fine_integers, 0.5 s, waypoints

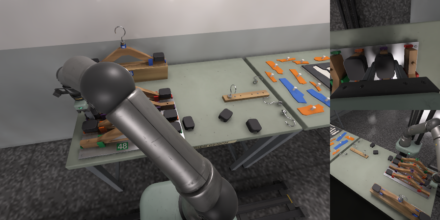R 488 416 55, 0 0 -100, 100 0 0, 47. Base. Camera 5 136 627, 61 -10 -79, -16 -99 0
48774,41569,5527,-22166,-22257,16,4741,0,0,0

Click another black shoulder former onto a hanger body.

48760,41572,6472,-22165,-22257,43,3737,0,-20,0
